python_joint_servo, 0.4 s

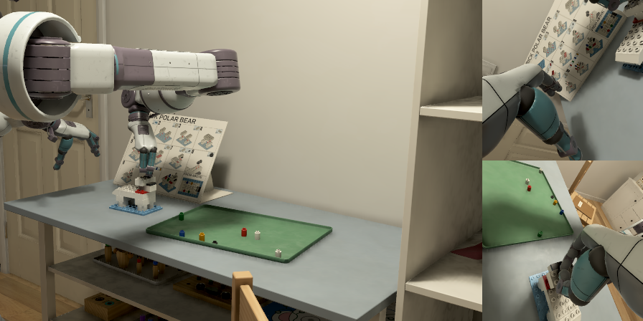R joints 116 32 -103 95 102 -102 -150, 657 -131 119, 10 7 -99, -82 -56 -13, 0, tips 24 48 134, 28 66 135, 8 54 93. L joints 76 52 -67 129 12 -73 40, 679 148 142, 40 26 -88, -84 48 -24, 119, tips 22 14 152, 30 -130 154, 6 -130 154. Torso joints 433. Camera -1048 -1081 567, 92 34 -20, 35 -94 3
right.servo_j([2.023, 0.555, -1.803, 1.663, 1.777, -1.779, -2.625])
right.gripper.move(0.000)
right.move_thumb(0.024, 0.048, 0.134)
right.move_index(0.028, 0.066, 0.135)
right.move_middle(0.008, 0.054, 0.093)
left.servo_j([1.334, 0.906, -1.168, 2.254, 0.218, -1.283, 0.695])
left.gripper.move(0.119)
left.move_thumb(0.022, 0.014, 0.152)
left.move_index(0.030, -0.130, 0.154)
left.move_middle(0.006, -0.130, 0.154)
torso.move(0.433)

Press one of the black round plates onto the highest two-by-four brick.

right.servo_j([2.011, 0.551, -1.806, 1.652, 1.766, -1.771, -2.633])
right.move_thumb(0.025, 0.050, 0.132)
right.move_index(0.028, 0.062, 0.134)
right.move_middle(0.009, 0.054, 0.087)
left.servo_j([1.335, 0.905, -1.168, 2.250, 0.220, -1.280, 0.694])
